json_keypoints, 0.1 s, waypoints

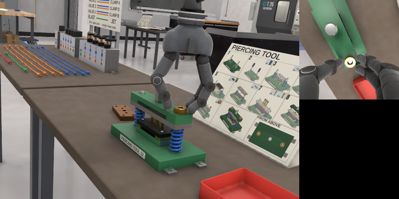R 812 -347 153, 0 1 -100, 94 -34 0, 33, tips 0 -28 177, 15 27 178, -15 27 178. Base. Camera 427 -1002 360, 41 87 -27, 91 -40 10
{"arm": {"points": [811.7, -348.1, 272.6, 786.8, -338.2, 152.7, 836.6, -356.4, 152.5], "thumb": [0.0, -28.3, 176.6], "index": [15.2, 27.2, 178.2], "middle": [-15.2, 27.2, 178.1]}, "base": [0.0, 0.0, 0.000]}

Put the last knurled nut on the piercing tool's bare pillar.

{"arm": {"points": [813.1, -347.4, 275.7, 787.7, -338.4, 155.9, 838.1, -354.5, 155.6], "thumb": [0.0, -28.4, 176.9], "index": [15.2, 27.5, 178.3], "middle": [-15.2, 27.1, 178.2]}, "base": [0.2, 0.3, 0.000]}
